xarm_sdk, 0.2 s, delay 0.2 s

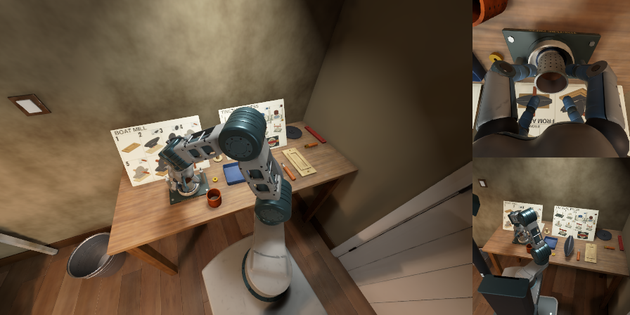R 540 156 103, 36 -1 -93, 69 68 26, 78, tips 0 -48 157, 48 0 157, 0 48 158, -48 0 158. Base. Camera 13 129 715, 63 -30 -72, -42 -91 0
arm.set_servo_cartesian([539.7, 156.1, 102.6, 164.4, 14.8, 130.4])
arm.set_gripper_position(413)
arm.move_thumb(0.0, -48.4, 157.0)
arm.move_index(48.0, 0.0, 157.4)
arm.move_middle(0.0, 48.5, 157.9)
arm.move_ring(-48.2, 0.0, 157.7)
base.move(0.0, 0.0, 0.0)

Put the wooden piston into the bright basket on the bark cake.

arm.set_servo_cartesian([546.4, 143.6, 173.8, 163.5, 11.3, 129.0])
arm.set_gripper_position(415)
arm.move_thumb(0.0, -48.7, 157.0)
arm.move_index(48.5, 0.0, 157.5)
arm.move_middle(0.0, 48.9, 158.0)
arm.move_ring(-48.6, 0.0, 157.8)
